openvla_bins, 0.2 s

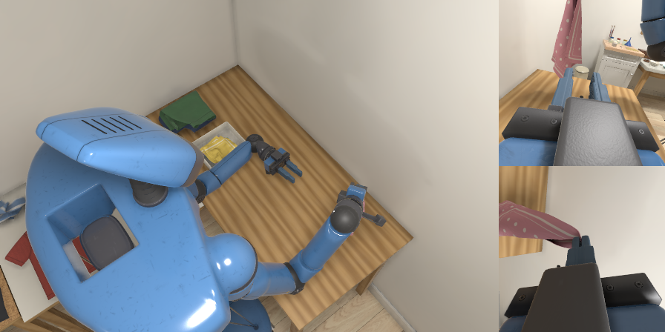R 345 74 1313, 41 -30 86, 16 -91 -39, 2. L 172 37 1563, 67 57 -47, -73 60 -32, 29. Base. Camera 2378, -5 -52 -85

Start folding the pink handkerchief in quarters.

127 128 127 128 129 124 13 128 128 128 128 128 128 78 128 128 128
